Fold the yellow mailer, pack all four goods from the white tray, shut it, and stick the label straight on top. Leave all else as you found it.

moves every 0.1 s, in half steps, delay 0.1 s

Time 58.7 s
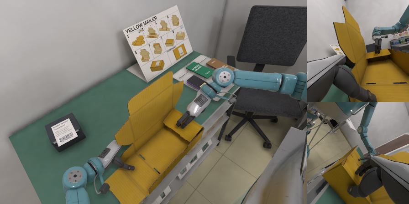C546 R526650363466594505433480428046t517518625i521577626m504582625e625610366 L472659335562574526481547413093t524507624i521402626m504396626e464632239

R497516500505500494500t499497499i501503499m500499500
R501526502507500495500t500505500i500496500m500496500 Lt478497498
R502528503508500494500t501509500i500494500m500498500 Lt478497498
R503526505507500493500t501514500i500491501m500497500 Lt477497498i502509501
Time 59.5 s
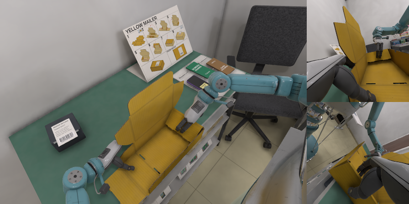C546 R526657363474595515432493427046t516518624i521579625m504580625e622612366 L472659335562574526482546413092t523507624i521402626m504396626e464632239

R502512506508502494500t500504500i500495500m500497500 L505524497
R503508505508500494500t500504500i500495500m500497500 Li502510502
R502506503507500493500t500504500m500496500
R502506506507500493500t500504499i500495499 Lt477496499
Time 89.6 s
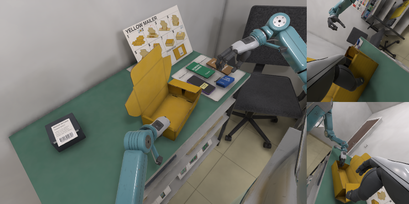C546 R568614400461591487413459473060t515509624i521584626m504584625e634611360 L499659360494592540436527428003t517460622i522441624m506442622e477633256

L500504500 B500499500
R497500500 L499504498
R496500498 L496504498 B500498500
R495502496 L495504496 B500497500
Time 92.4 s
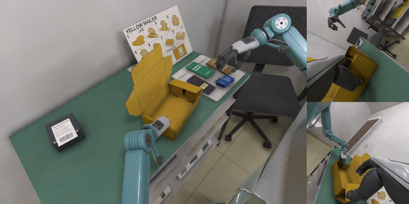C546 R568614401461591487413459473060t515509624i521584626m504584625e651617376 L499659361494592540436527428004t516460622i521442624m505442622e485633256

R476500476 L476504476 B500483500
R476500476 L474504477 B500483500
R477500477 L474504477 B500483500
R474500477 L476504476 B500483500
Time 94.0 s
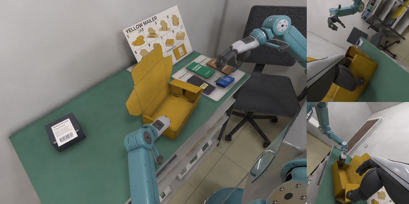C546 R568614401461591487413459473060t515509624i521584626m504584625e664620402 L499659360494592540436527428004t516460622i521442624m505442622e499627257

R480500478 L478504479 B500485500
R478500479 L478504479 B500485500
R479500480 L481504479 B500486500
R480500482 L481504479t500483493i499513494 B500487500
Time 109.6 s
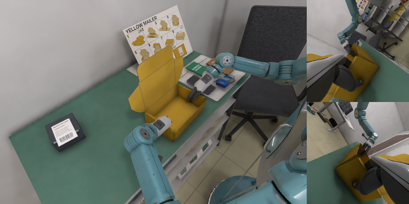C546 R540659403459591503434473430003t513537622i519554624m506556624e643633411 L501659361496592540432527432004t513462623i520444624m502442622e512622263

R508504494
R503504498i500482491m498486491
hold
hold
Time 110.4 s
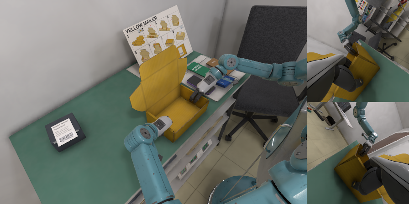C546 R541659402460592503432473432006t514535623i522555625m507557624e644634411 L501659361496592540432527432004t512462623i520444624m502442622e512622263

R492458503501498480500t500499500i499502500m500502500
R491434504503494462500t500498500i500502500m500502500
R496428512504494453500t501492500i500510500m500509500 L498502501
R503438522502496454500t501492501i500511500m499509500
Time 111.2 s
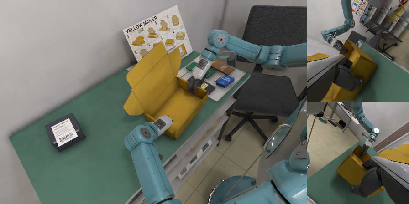C546 R543643406495600505430500429034t514526624i521575626m505575626e626619420 L502659362497591540432528432004t514461623i520442625m502443622e512622263

R503528505i500494499m498492498 L495492496t500502500i500499500
R502526503i500494499m498492498 L494484499497500499500t500502500i500499500m500499500
R501516504i500494499m499492498 L495458503481502501500t500503500i500499500m500500499
Ri500495500 L493434507461502503500t500508501i500496500m500496500
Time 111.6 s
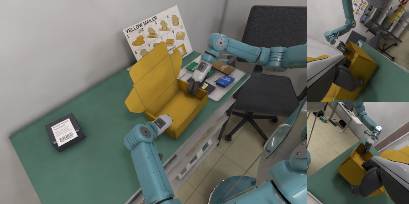C546 R543648407495600505430500429030t514526624i521570625m503570625e627620419 L502656361498593538432526432010t514463623i520439625m502439623e510620265

Rm500495499 L482428505452502504500t501509501i501493500m501492501
L474440498453502503500t501508501i501493500m502491502
L475464493471502503500i501495500m502493502
Rm501497499 L482488488m503497501
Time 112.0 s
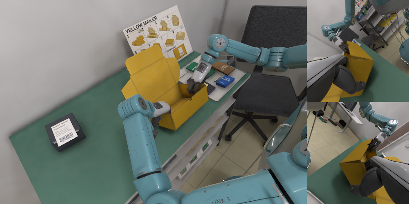C546 R543648407495600505430500429027t514526624i521568625m502568625e627620419 L499645361496599510430504429028t515472624i521429626m502429625e502612276

L490510490i501503499
L494522495t500501500i500507499m502503499
Rm501495499 L496526498i500509499m501504499
Ri500496500m502495499 L496524498i499510499m500505499
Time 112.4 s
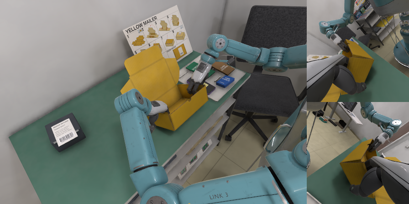C546 R543648407495600504430499429028t515526624i521569625m503569625e627620419 L497646360495600505429500429035t515474624i522424626m505424626e502611277

L498516497i499511498m500506499
Ri500495499 Li499511498m500506499
Ri500494499m501494498 L495502496i499512498m500506499
Rm500493498 Li499512498m499506499
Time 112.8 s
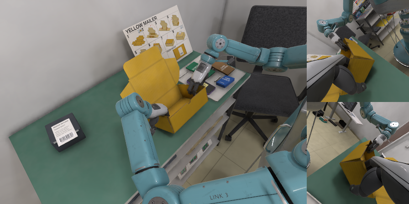C546 R543648406495600504430499429029t515526624i521570626m504570626e627620419 L497648360495600505429500429033t515474624i521427626m505426626e502612277

Rm500493498 Li499512498m499506499
Ri500493499 Li500513498m500506499
R505506504i499493498m500492498 L495502496m500506499
R507508503i499492498 L498504494i500513497m500506499
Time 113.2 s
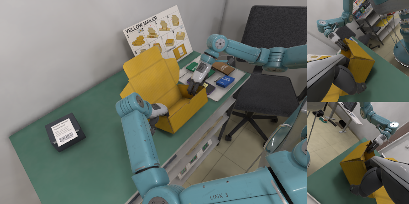C546 R542648406495600504430499429029t515526624i522570626m504570626e627620419 L497648360495600505429501429031t515474624i521429626m504428626e503612277

R509512499m500492497 L503508491i499513497
R513518494i499492498 L508514490
R515524490 L511520488i499512497
R515528490m500493498 L510524486
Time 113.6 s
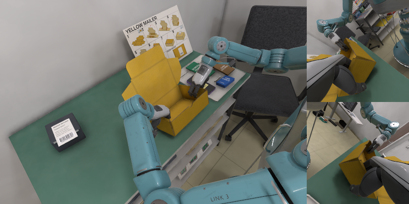C546 R544651404495600504430499429027t515526624i521568625m504568625e629622418 L500651359495600505429500429028t515474624i521432626m504431625e503614275

R514528493 L510526486m500502499
R514526495i500494498 L505522487
R512524499 L502520489i500509497m500500499
R508518502i500495498m501496499 L500516490
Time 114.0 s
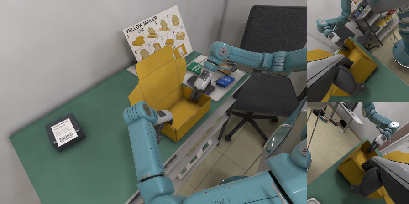C546 R546655402495600504430499429026t515526624i521567625m504567624e631624417 L502655357495600505429500429027t515474624i521433625m504432625e505615273

R508514502 L500512493i500508497m500499500
R507510503i500496499m500496500
Lm500499501
Rm500497500 Li499508498
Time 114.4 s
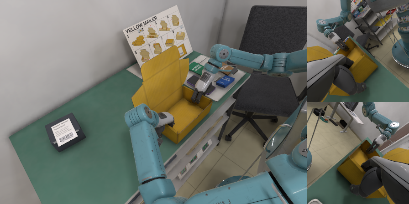C546 R547657401495600504430499429026t515526624i521567625m504567625e632626417 L502657357495600505430500429028t515474624i521433625m504430625e505616272

Ri500496500 Lm500499500
R501504504i500497500 Lm500501500
R496504498m500497499 L505500504i500507499m500502500
R489498491 L511496512
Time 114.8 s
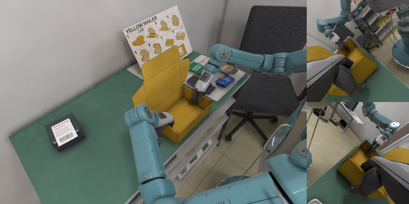C546 R546657401495600504430500429026t515526624i521567625m505567625e632625417 L502657357495600505430500429028t515474624i520433625m504430625e505616272

R487478492m499498499 L507476514500500500500
R489454498i500499500m499500500 L499454513i500502500
R493436507i501500500m500501500 L492436510i501500500
R497434514 L488434504i500499500
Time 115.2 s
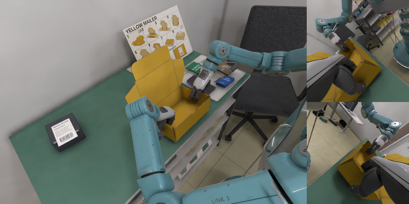C546 R544650400495600505430500429025t515526624i521566625m504566625e629624417 L503650359495600505430500429025t515474624i521437624m504432625e504615275

R508456519i500501500m500501500 L480456492i500498500
R516484520m500501500 L476484483i500499500
R513508515 L484508487i500499500
R506524508 L493522493
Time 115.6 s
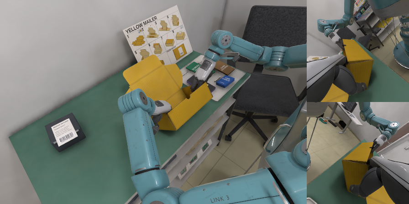C546 R546643404494600504430499429031t515526624i522572626m504571626e629620420 L500643358495600505429500429031t515474624i521429626m504428626e502611275

R503532505 L495530496i500505499
R503532505i499494499m500495499 L495532496m500505499
R502522506 L496522498i500506499m500506499
R503512505i499493498m500494498 Li499507499
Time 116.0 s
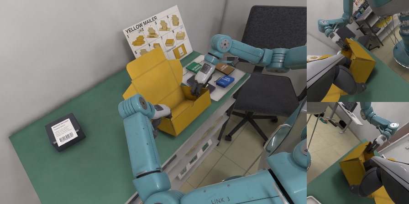C546 R546648404494600504430499429031t515526624i521572626m504571626e630622419 L500648358495600505429501429031t515474624i522428626m504428626e503612274

R503506505i500492498 Lm500507499
Ri500492498m501493499 L495504496i499508499
Ri500491498m501493499 Lm500508498
Li500508498
Ri499491498m500492498 Li500509498m501509498
R503508505i499490498 L495506496
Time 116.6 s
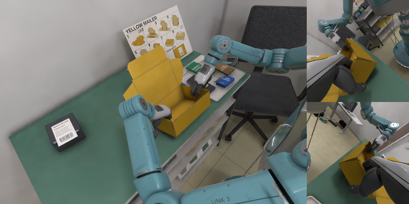C546 R545648404494600504430499429030t515526624i521571626m504570626e630622419 L500648358495600506429501429030t515475624i521430626m504429626e503613274

R503510505 L495510496m501509497
R502516506i500490498m500492498 L496516498i499509498m500509497
R500522507i500490498 L494522499
R500526507 L493526500
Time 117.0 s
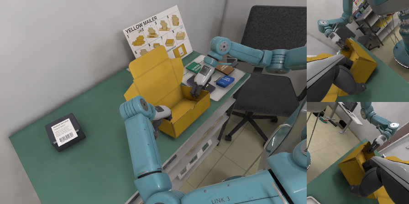C546 R545650403494600504430499429028t515526624i521569625m504569625e630622419 L500650358495600506429501429028t515475624i521431626m504431625e503613275

R501528509 L492526498i500508498m500508498
R501526509 L492524498
R501524509 L492522498
R503522508 L492520498
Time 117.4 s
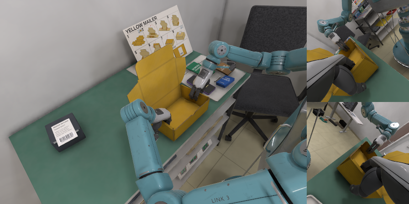C546 R544655404494600504430499429027t515526624i521568625m504568625e630624417 L500655359495600506429501429028t515475624i521432626m504432625e504615275

R505520507 L493518497
R505518507 L494516495
R505516507 L494516495i500506498
R505516507m501495498 L494516495
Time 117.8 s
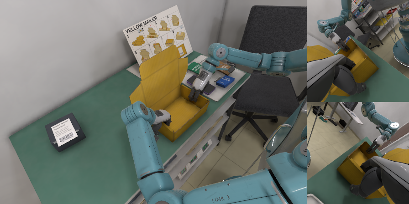C546 R544657404494600504430499429027t515526624i521568625m504568625e630625417 L500657360495600506429501429027t515474624i521433625m504433625e505616276

R505514507
Lm500506498
Li499505499m500506499
Li499504499
Ri499493498m500496499 Lm500505499
R505510507502500499500
R505512504507504510500 L494510495511500505500
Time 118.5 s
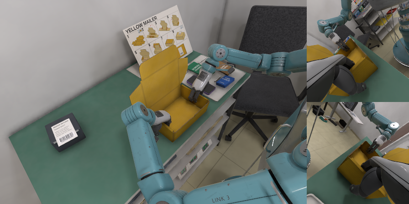C546 R544658404494600504430499429027t515526624i521567625m505567625e630625417 L500658359495600506429501429027t515474624i521432625m504432625e505616276

R508514502510506522500m499496500 L494512495523502508500i500504499m501505498
R508514502513506530500i500494499m499497500 L494514495529500514500i501503500
R507516503516504533500 L497516495533498516500
R507518503520504535500 L497516495537496518500m500504499
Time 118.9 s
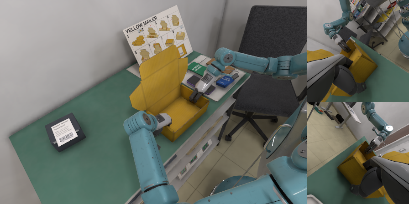C546 R544659404477597512428491431026t515526624i521567625m504567625e638629415 L499659360489597523428508431027t515474624i521432625m505433625e507618269

R507518503520506535500i500495499 L498516494537494518500
R505514504513504523500i500496499m500498499 L497512495524496513500
R503512505 L495510496i499502500
L494508499501498502500i499501500m500504499
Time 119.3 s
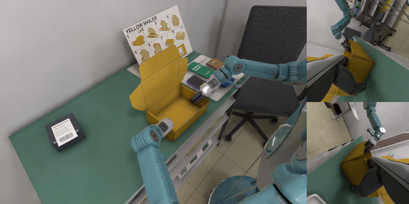C546 R544661404458588522429484431026t515526624i521567625m504568625e649634411 L499661360479588542429516432027t515474624i521433625m504432625e513621259

Ri500497499m501497499
Ri501497500
Li500501500
Ri500497500 L496506498m500504499
R502512503 L494510499
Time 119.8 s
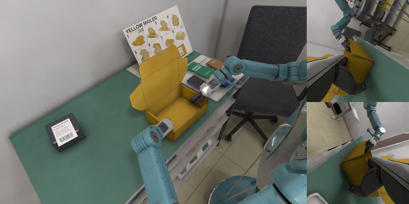C546 R544661404458588522429484431027t515526624i522567625m504568625e649634411 L499661360479588543429516431027t515474624i521432626m504432625e513621258

R501518504 L494516499
R499520506i500498499 L494520499i500501499
R499520506 L494520499
R501518504 L494516499
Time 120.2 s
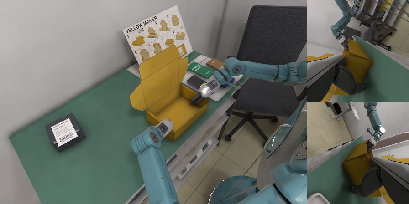C546 R544663404458588522429484431026t515526624i521567625m504568625e649634411 L499663360479588542429516431027t515474624i521432625m504432625e514622259

Rm500498500 L493516497i501500500
R503514505 Lm500503499
Ri499499500
Ri499500500
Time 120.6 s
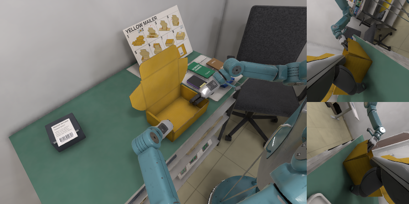C546 R544664404459588522429484432027t515526624i521567625m504568625e649634410 L499663360479588542429516431028t515474624i522432625m504432625e514622259

Li499500500
Rt501496501i500503501m500502500 Lt500504500i499496500m500500499
R501514504t501491501i500510501m499509500 L494514499t500509501i499489501m500493500
R499514503t500491500i500511500m499510499 L496514501t500508500i500488500m500491500
Rt500492500i500509499 Lt501507500i500491500m500492500
Rt501493500i501505499m500502500 Lt501506500i500495500m500496500
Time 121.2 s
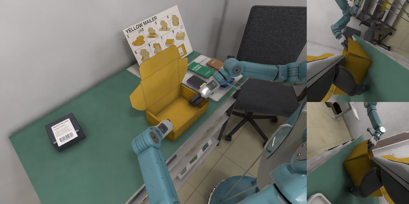C546 R544664404459588522429484432042t514521624i521578626m504577625e649634410 L499664360479588542429516431042t514480624i521421625m504424625e514622259

Rt501493500 Lt502506500i500498500m500499500
R499510503 L497512499i500501500
R499498503499498491500t502494500 L499500503491502497500
R497484502494496480500t502495501i500499500 L502486506480504492500t502504501i500502500
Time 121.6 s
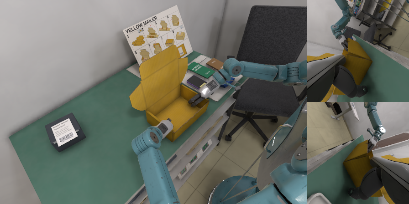C546 R544664404459589522429485431048t514516624i522581625m504578625e648634411 L499663360479589541429515431048t514483624i521418625m504422625e513622260

R492476503487496470500t501499500i500498500 L500474510470504489500i500502500
R492474503484496463500t500503500i500497500 L497472509463502485500t500499500i500503500
R491476504481498459500 L495476511459502482500t499497500i500503500
R491480504481498462500i500498500 L495480511461502483500
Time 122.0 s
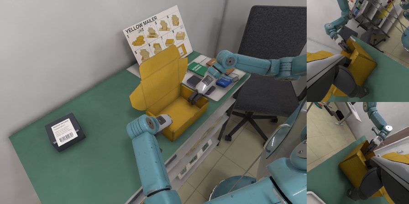C546 R543660405477596514429493430050t516514624i522579625m504578625e638629415 L499660361487596523429507430050t516487625i521421625m504422625e508619269

R494488502488500476500 L496488505476500490500
R498494501 L500496500
hold
hold
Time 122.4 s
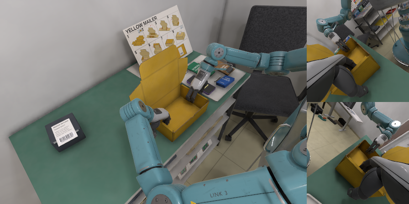C546 R543657405495600505428500430047t516516624i521578625m504578625e629624417 L498657362495600505429500430047t515484625i521422625m504422625e505616279

hold
hold
hold
L502500499
hold
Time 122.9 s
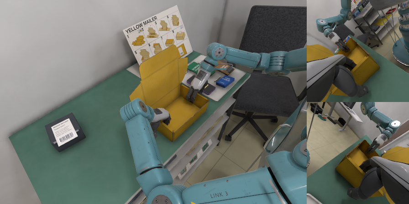C546 R543657405495600505428500430047t516516624i521578625m504578625e629624417 L498657362495600505429500430047t515484625i521422625m504422625e505616279

hold
hold
R498470501 L498470501
R499440503 L494440502
R503432508 L492432498
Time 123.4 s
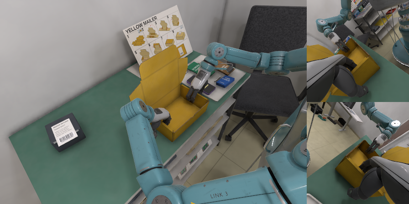C546 R543655405495600505428500430047t516516624i522577625m504578625e629623418 L499655362495600505429500430047t515484625i521423625m504422625e504615279

R505444511 L489442495
R510466515 L486466490
R513490515 L483490485
R510510510 L488510489
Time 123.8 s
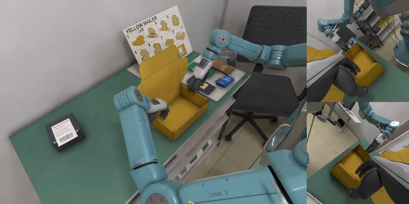C546 R544643407495600505428500430047t516516624i522577625m504578625e628619421 L496643360495600505429500430047t515484625i521423625m504422625e502611279

R504520502 L495522496
R500526500 L500526500
R500526500 L500524500
R501522502 L499524498
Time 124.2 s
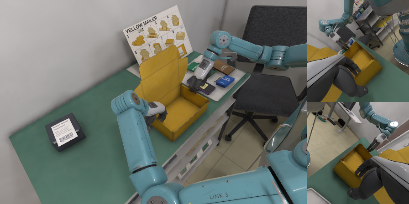C546 R545646408494600505428499430046t516516624i521577625m504577625e630620421 L495645359495600506429501430046t515484625i521423625m504424624e502611278

R501522502i499500501 L499524498m500499502
R502522503m501501502 Lm500498503
Ri500501501
R502520503501500494500 Li501499500m500496504
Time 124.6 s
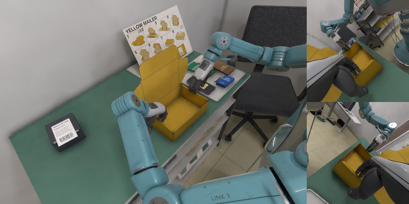C546 R545646408493600505428498430047t516516624i521578626m504576624e630620420 L495646360495600508429502430045t515484625i521423625m504425623e502612278

R502520503i500499500m501502503
Ri500498500
Rm501503503 Lm500495505
Li500501500m500494505
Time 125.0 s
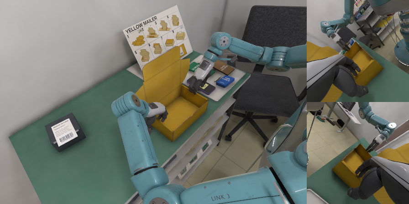C546 R545646408492600504428497430046t516516624i521579626m504576624e630620420 L495646360495600508429502430045t515484625i522422625m504425624e502612277

R502518503t500498500i500500499m500506503 Lm500495504
R506494501t500493500i500507499m500513503 L497502495493500500500m500496503e494490499
R509460503t500487500i500514499m500521502 L499474491494498499500m500495503
R522420514499500496500t500484500i500519499m500523499 L493436483507492493500
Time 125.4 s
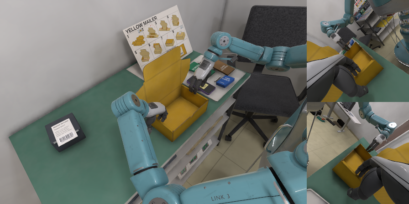C546 R545646408494600505428499430052t516514624i521580625m504581626e630620421 L495645359496600507429502430046t515484625i522423625m504424626e502611277

R542394529498500497500t500486500i500513500m500511498 L482404471520482486500m500500499
R555392544498498497500m500502499 L471398462526476482500m500502498
R559400557497498495500 L463402460527476479500m500502498
R558424577497500495500 L461404459528476478500
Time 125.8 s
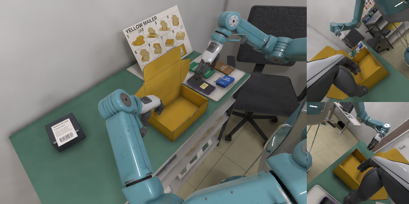C546 R553626414496600504428500430088t515496624i521599625m504600625e632612427 L492628354503598519438516423047t515484625i522423625m504422626e500606268

R554452599497500495500 L465406456528476478500
R546478605 L481426445526478482500
R536494601498498497500e526456523 L500450434525480483500e531474401
R531500590498500497500 L514466429520482484500e542474395
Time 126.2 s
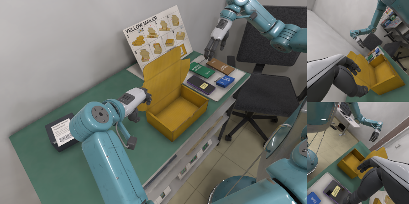C546 R565614434498600501429500430089t515495624i521599625m504599625e637603434 L485608345512591540456541420046t515484625i522423625m504423625e502602255

R525498571 L523482438517486486500e549502420
R518502551 L527498445516488489500e557542448
R514502544 L527504445516488489500e565566464
R511500534 L529504441514488488500
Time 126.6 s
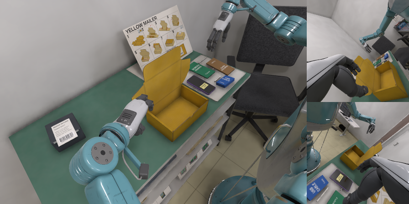C546 R571614450499600500429499430089t515495624i521599625m504599625e639595437 L490603330516582556472558423046t515484625i522423625m504423625e516607235

R506500515 L532504437510490490500
L525504448505494494500
L513504474
hold
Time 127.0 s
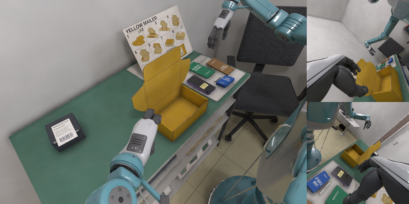C546 R572614454499600500429500430089t515495624i521599625m504599625e639595437 L496603319516577562480564426046t515484625i522423625m504423625e527615231

L498502501500500500500
hold
R500506500499498498500 L500506500e501512509
R498520501e492522498 L499518503e500538524
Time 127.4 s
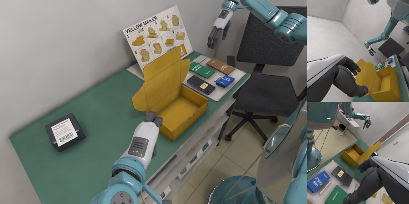C546 R572614454500600500429500430089t515495624i521599625m504599625e639595437 L496603319516577562480564426046t515484625i522423625m504423625e527616231

R498536501e491546501 L499534503499500498500e498564533
R498550501e492562503 L499548503e500576534
R498556501e495566503 L498556501e503576532
R498550501e496560505 L498550501e500564524
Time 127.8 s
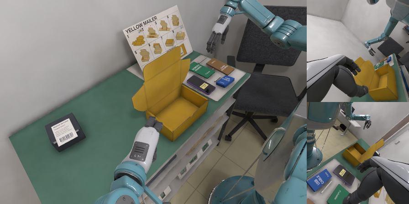C546 R572623454500600500429500429089t515495624i521599625m504599625e637607438 L496612319517577562481564426046t515484625i522423625m504423625e528631239

R501542502e497554507 L500542500e498556518
R501540502e498552508 L500540500e498554518
R502540499e498552508 L500540500e498554518
R501536497e498552508 L500538500e498552518
